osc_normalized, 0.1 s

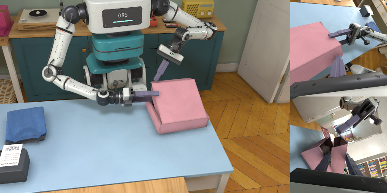R 435 86 880, 18 98 -4, 48 -5 88, 56. L 347 122 922, 17 -53 -83, -41 -80 43, 0. Base. Camera 1492 -381 1788, -73 29 -62, 33 94 4

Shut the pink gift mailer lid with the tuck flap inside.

[0.000, 0.000, 0.000, 0.003, -0.001, -0.009, 0.19, 0.017, 0.003, -0.007, 0.010, -0.025, 0.004, 0.93, 0.000, 0.000, 0.000]
